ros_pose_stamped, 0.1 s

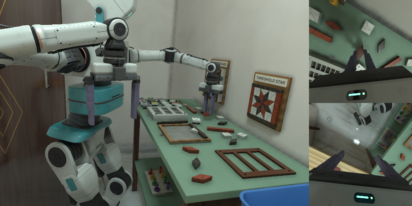R 300 -330 181, 0 0 -100, 63 78 0, 128. L 561 350 56, 0 0 -100, 91 -41 0, 26. Base. Camera 593 -890 392, -27 93 -25, 95 30 6
right_pose: {position: {x: 0.3002, y: -0.3304, z: 0.1811}, orientation: {x: 0.333, y: 0.943, z: -0.001, w: 0.001}}
right_gripper: {position: 0.1280}
left_pose: {position: {x: 0.5611, y: 0.3500, z: 0.0556}, orientation: {x: -0.838, y: -0.545, z: -0.001, w: 0.000}}
left_gripper: {position: 0.0262}
base: {forward: 0.0000, left: 0.0000, turn_left: 0.000}

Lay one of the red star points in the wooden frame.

right_pose: {position: {x: 0.3001, y: -0.3305, z: 0.1810}, orientation: {x: 0.333, y: 0.943, z: -0.001, w: 0.001}}
left_pose: {position: {x: 0.5550, y: 0.3310, z: 0.0786}, orientation: {x: -0.833, y: -0.553, z: -0.001, w: 0.000}}
left_gripper: {position: 0.0000}
